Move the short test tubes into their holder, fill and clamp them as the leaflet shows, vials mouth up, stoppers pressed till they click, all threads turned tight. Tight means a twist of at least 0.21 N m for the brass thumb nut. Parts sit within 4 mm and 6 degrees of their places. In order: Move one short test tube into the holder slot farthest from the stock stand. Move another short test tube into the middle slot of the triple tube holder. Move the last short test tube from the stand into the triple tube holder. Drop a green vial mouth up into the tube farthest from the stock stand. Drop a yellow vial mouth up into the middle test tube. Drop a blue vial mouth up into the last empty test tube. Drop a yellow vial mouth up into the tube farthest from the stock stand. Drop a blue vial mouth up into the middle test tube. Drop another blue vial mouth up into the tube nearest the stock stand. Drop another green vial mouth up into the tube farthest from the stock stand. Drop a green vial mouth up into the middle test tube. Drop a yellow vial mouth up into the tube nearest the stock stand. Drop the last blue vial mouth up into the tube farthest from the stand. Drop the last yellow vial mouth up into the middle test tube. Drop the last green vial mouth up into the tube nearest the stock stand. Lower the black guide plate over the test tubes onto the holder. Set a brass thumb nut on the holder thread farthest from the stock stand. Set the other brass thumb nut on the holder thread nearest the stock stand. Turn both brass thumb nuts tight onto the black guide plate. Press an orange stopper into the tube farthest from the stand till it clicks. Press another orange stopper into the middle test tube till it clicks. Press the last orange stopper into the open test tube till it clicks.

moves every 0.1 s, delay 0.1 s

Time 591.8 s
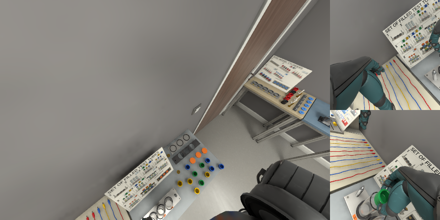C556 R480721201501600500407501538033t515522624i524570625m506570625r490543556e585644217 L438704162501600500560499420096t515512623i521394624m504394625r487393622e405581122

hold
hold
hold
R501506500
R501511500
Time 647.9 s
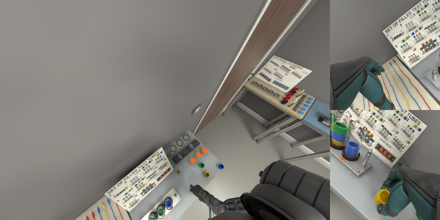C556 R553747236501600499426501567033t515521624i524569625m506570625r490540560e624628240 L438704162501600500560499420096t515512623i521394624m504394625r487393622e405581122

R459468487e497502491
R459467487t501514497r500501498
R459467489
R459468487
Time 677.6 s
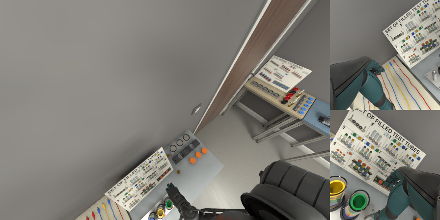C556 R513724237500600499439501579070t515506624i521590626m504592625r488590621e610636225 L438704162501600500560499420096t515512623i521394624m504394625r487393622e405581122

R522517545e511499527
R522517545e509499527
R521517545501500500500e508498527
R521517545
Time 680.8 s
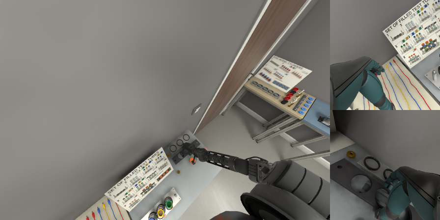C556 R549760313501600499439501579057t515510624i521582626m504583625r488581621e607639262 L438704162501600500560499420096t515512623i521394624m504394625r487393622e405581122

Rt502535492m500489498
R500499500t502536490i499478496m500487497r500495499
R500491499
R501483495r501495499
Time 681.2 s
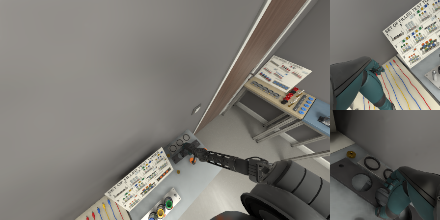C556 R549759312501600499439501579054t516513624i521582626m503582625r487582622e607639262 L438704162501600500560499420096t515512623i521394624m504394625r487393622e405581122

R504477485t501536491i500478496r501495500e525484498
R506474473501500501500e528483489
R507475465
R506477464501500501500
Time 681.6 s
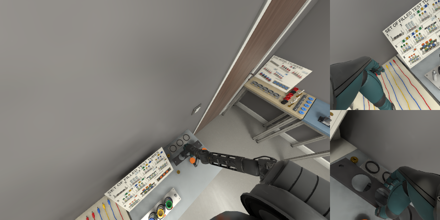C556 R550750306501600500439500579054t516513624i521582625m503581625r488581622e617633261 L438704162501600500560499420096t515512623i521394624m504394625r487393622e405581122

R503479463
R501479462501500501500
R498479461
R496479461501499501500t500537491m501488498
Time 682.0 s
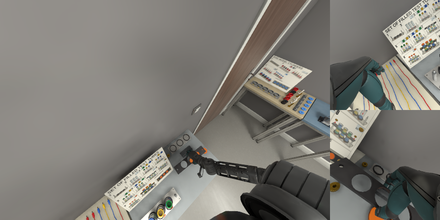C556 R552741290499600501439499579054t516513624i521582625m503581625r488581622e626627250 L438704162501600500560499420096t515512623i521394624m504394625r487393622e405581122

R492479463502499501500e508489476
R490479463502500501500e506491477
R486479464501500502500
R483480465501500502500
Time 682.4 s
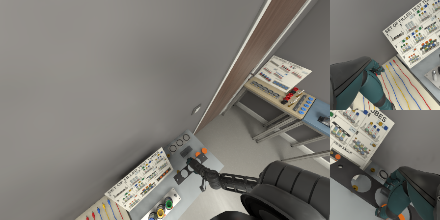C556 R549732274498600504439496579054t515512624i521581625m504581625r488581622e629622240 L438704162501600500560499420096t515512623i521394624m504394625r487393622e405581122

R480481466
R477484466502499501500
R474488467502499501500e490504478
R472492467502500501500e486508478
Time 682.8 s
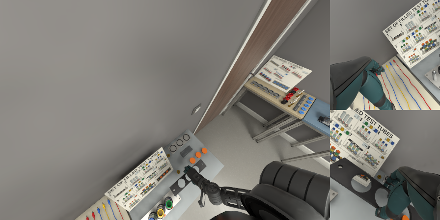C556 R540723259496600506439493579054t515512624i521581625m504581625r488581622e629620229 L438704162501600500560499420096t515512623i521394624m504394625r487393622e405581122

R470496469502500502500
R469499469501499502500
R469499469501499502500
R469499469
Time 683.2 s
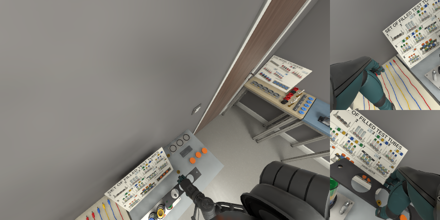C556 R528721246493599508438489578054t515512624i521581625m504581625r488581622e621624219 L438704162501600500560499420096t515512623i521394624m504394625r487393622e405581122

R469499468501500501500
R469499469502499501500e476510486
R469499469502499501500e479515500
R469499469501500502500e478520510
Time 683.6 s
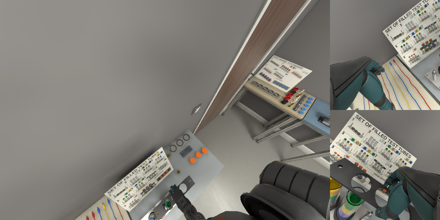C556 R514721232492599510438487577054t515512624i521581625m504581625r488581622e611628211 L438704162501600500560499420096t515512623i521394624m504394625r487393622e405581122

R470500469e476517503
R470500469501500501500
R471501470
R474502474
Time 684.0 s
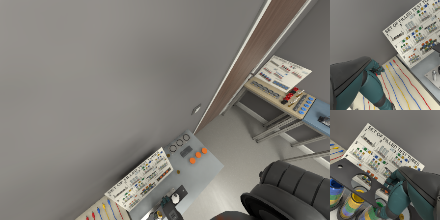C556 R501721219490599513438484577054t515512624i521581625m504581625r488581622e601635211 L438704162501600500560499420096t515512623i521394624m504394625r487393622e405581122

R483507482500499500500
R492511491
R498508498
hold
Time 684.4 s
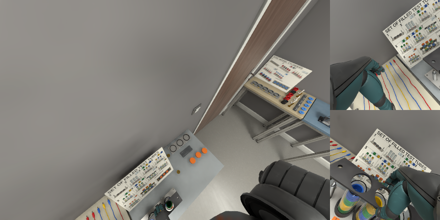C556 R493724211489599513438483576054t515512624i521581625m504581625r488581622e592637208 L438704162501600500560499420096t515512623i521394624m504394625r487393622e405581122

hold
hold
R500504500500499499500
R500509500
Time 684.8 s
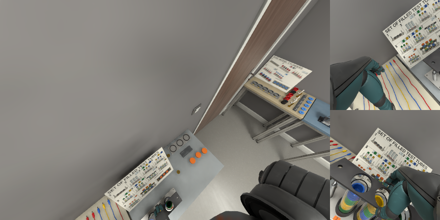C556 R493724211489599513438483576054t515512624i521581625m504581625r488581622e591638208 L438704162501600500560499420096t515512623i521394624m504394625r487393622e405581122

R499508500500499499500
R499505500
R499502502
R498501504
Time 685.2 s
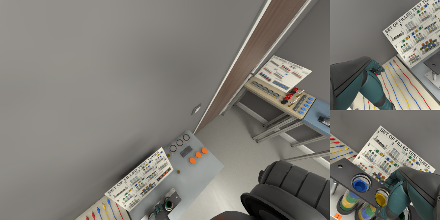C556 R493727211491599513436484575054t515512624i521581625m504581625r488581622e590639209 L438704162501600500560499420096t515512623i521394624m504394625r487393622e405581122

R498501504497500497500
R498502502493500494500
R498504502491500493500
R498505501491500493500
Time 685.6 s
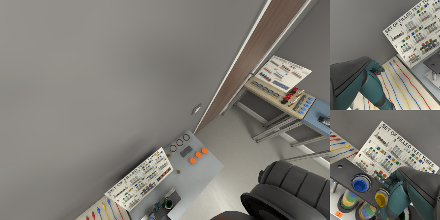C556 R492728212496600506436493576054t515512624i521581625m504581625r488581622e589638208 L438704162501600500560499420096t515512623i521394624m504394625r487393622e405581122

hold
R500500500498500499500
R500500500
hold
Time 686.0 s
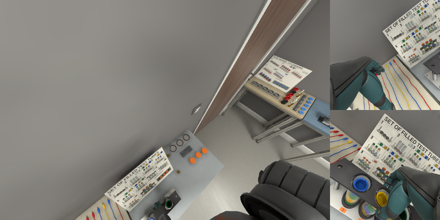C556 R492730212501600500436501576054t515512624i521581625m504581625r488581622e587638206 L438704162501600500560499420096t515512623i521394624m504394625r487393622e405581122

R500501500
R501505500
R501511501e496506509
R500513501e494509513
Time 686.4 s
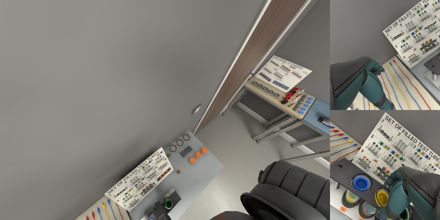C556 R492731212501600500435501576054t515512624i521581625m504581625r488581622e587638207 L438704162501600500560499420096t515512623i521394624m504394625r487393622e405581122

R500513500500500499500e494508512
R500512500
R500509500
R501505500
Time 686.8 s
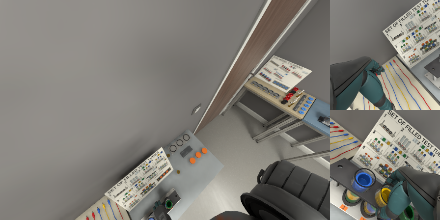C556 R492737212502600500436501576054t515512624i521581625m504581625r488581622e584641211 L438704162501600500560499420096t515512623i521394624m504394625r487393622e405581122

hold
hold
hold
R500503500
R500507500
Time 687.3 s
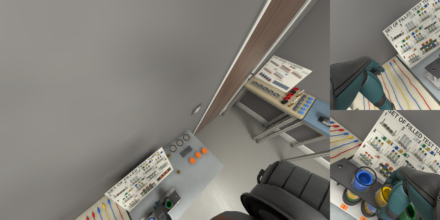C556 R493738212502600500436501576054t515512624i521581625m504581625r488581622e584642212 L438704162501600500560499420096t515512623i521394624m504394625r487393622e405581122

R499509500
R500509500t502529494i500485498m500492498r500496499e495505508
Rt500510499i500495500m500497500r500499500
Rt500499500i500501500m500501500r500501500
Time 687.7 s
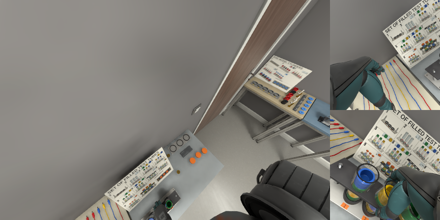C556 R493741212502600500436502576054t515512624i521581625m504581625r488581622e582643213 L438704162501600500560499420096t515512623i521394624m504394625r487393622e405581122

Rt500497500i500503500m500503500r500503500
Rt500496500i500505500m500505500r500505500
Rt500487500i500513500m500513500r500512500
Rt500490500i500509500m500509500r500508500
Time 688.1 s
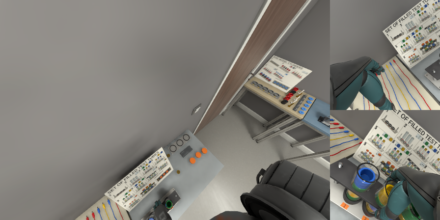C556 R493742212502600500436501576061t515509624i521585625m504585625r488584622e582643214 L438704162501600500560499420096t515512623i521394624m504394625r487393622e405581122

Rt500495500i500503500m500504500
R500499500t500501500m500499500
R500493500t500502500
R500485500
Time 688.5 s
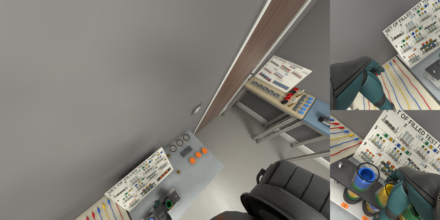C556 R493741212502600500436501576078t515500625i521592626m504593626r488592622e582643214 L438704162501600500560499420096t515512623i521394624m504394625r487393622e405581122

R500477500
R500471500
R500469499
R500472500
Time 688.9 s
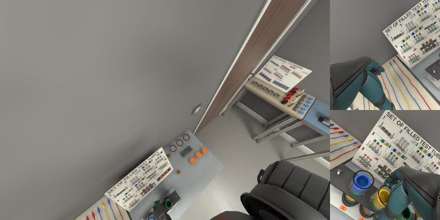C556 R493732212502600500436502576076t515501625i521592626m504592626r488592622e587641212 L438704162501600500560499420096t515512623i521394624m504394625r487393622e405581122

R499478501
R500485500
R500493500
R500498500
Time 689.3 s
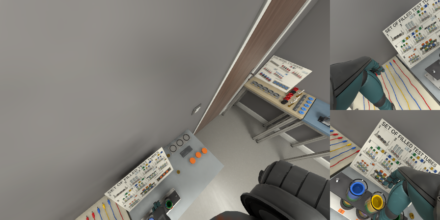C556 R492722212502600500436502576076t515501625i521592626m504592626r488592622e591639209 L438704162501600500560499420096t515512623i521394624m504394625r487393622e405581122

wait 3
Rt500499500i500502500r500499500
Rt500495500i501507500m501504500r500483497
Rt500490499i502510499m502509500r501457479
Rt500488499i502508500m502512500r502454459
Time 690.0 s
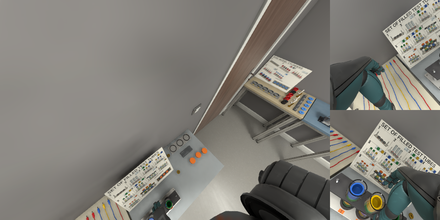C556 R493722212502600500436502576079t515500625i522595626m504593626r488587621e591638209 L438704162501600500560499420096t515512623i521394624m504394625r487393622e405581122

Ri501507499m502510500r502470450
hold
hold
hold
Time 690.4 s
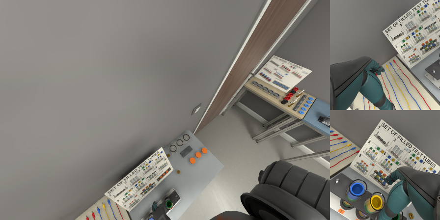C556 R492722212502600500436502576096t515488623i524605624m507606626r490540570e591638209 L438704162501600500560499420096t515512623i521394624m504394625r487393622e405581122

hold
Lr500502500
Li501500500m501500500r500520501
Li502500500m502500500r501552487
Li502500500r502562457
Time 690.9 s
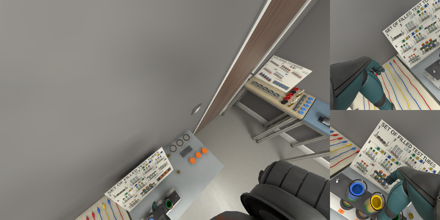C556 R492722212502600500436502576096t515488623i523606624m507606626r490540566e591638209 L438704162501600500560499420096t515512623i522395624m505394625r487407623e405581122

Lr502541447
hold
Lr501501487
Lr501500495
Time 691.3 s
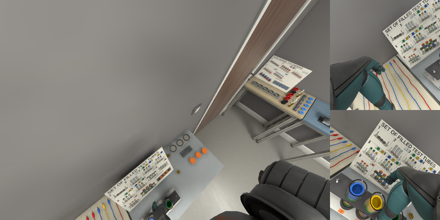C556 R492722212502600500436502576096t515488623i523606624m507606626r490540566e591638209 L438704162501600500560499420096t515512623i523394624m506394625r490460570e405581122

R501499501t500510501i500495501m500494499 Lr500500497
R504496506t500517501i500488501m500488499
R508494513t500515501i500487501m500489500
R514496523t500513500i500489500m500487500
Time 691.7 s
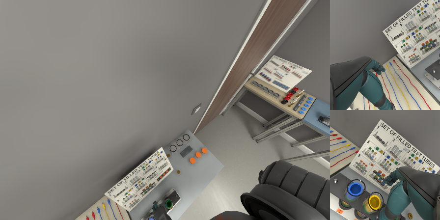C556 R494721214502600500436502576081t515501624i523596626m507597625r490540566e592638210 L438704162501600500560499420096t515512623i523394624m506394625r490460566e405581122

R519501532500501500500t500514500i500489500m500488500
R523505539t500514500i500490500m500488500e523500522
R525507542500501501500t500506500i500489500m500488500e523500526
R525512543t500503500i500489500m500489500
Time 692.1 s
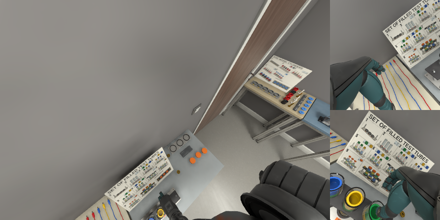C556 R502722228502600499436502577051t515517624i523583626m507583625r490540566e600638216 L438704162501600500560499420096t515512623i523394624m506394625r490460566e405581122

R525518542500501500500t500502500i500495500m500495500
R524524539501501500500i500496500m500496500
R523528537t500499500m499500500
R521530535500501501500t501507499i500494499m500495499r500500499
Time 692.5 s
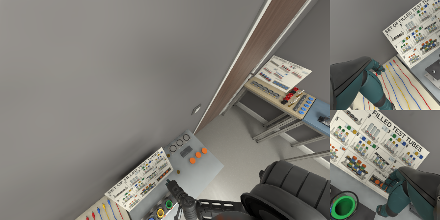C556 R513730245501600500437501578041t515519624i523574626m507574625r490540566e607638226 L438704162501600500560499420096t515512623i523394624m506394625r490460566e405581122

R520531535t500502500i500499500m500499500e502504522
R520532533500501500500t500509499i500496499m500495499r500500499e499505521
R520532533500501500500t499499500i500502500m500501500r500500501
R518529529r500500501
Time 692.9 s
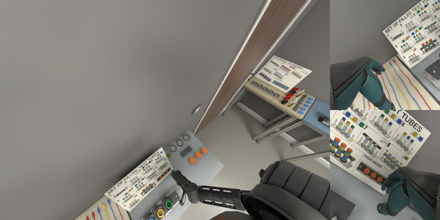C556 R521744260501600500438501579031t515524624i523570625m506571625r490540565e608639235 L438704162501600500560499420096t515512623i523394624m506394625r490460566e405581122

R516525525500501500500m500503501
R511518518
R506512512
R503506505
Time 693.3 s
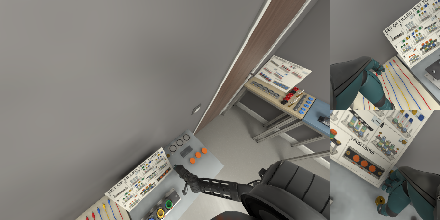C556 R527754270501600500439501579037t515521624i523573625m506573625r490540566e606641240 L438704162501600500560499420096t515512623i523394624m506394625r490460566e405581122

R502502501
hold
R500500500
hold
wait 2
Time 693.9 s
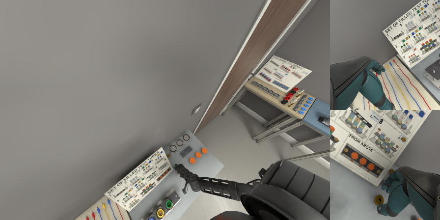C556 R528755271501600500439501579037t515521624i523573625m506573625r490540566e605642240 L438704162501600500560499420096t515512623i523394624m506394625r490460566e405581122

R500505500
R500510501
R500513501
R500512500t500505500i500496500m500495500
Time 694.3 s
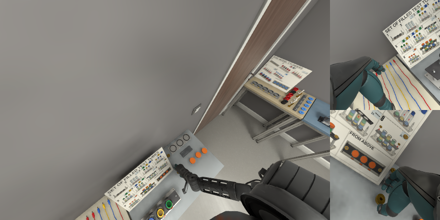C556 R528757271501600500439501579037t515521624i523573625m506573625r490540566e604642240 L438704162501600500560499420096t515512623i523394624m506394625r490460566e405581122

R500509499
R500506500i500496500m500495500
Rt500504500i500496500m500495500
Ri500496500m500495500
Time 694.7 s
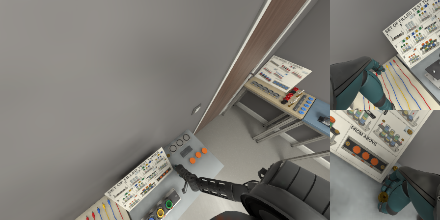C556 R528761271501600500439501579027t515526624i523569625m506568625r490540566e600644239 L438704162501600500560499420096t515512623i523394624m506394625r490460566e405581122

Rt500503500i500496500m500495500
Rt500499500i500496500m500499500
Ri500495500
Rt500501500i501500500m500498499
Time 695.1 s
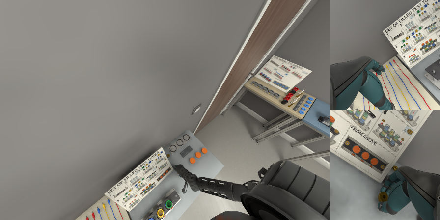C556 R528761271501600500439501579023t515526624i523564625m506565626r490540566e600644239 L438704162501600500560499420096t515512623i523394624m506394625r490460566e405581122

Rt501508498i500499499m500496498r500500499
Rt501510498i499498499m500495498r500500497
Rt501507499m500496499
Rt501507499r500500497
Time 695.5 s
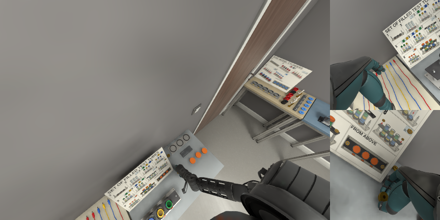C556 R528761271501600500439501579021t515528624i524564625m506564625r490540564e600644239 L438704162501600500560499420096t515512623i523394624m506394625r490460566e405581122

Rt500509498i500496499m500495498r500500497
R500498499t500510498
R498490498t500511498i500495499m499494498r500500497
R496481495500499500500t500511497e513494503
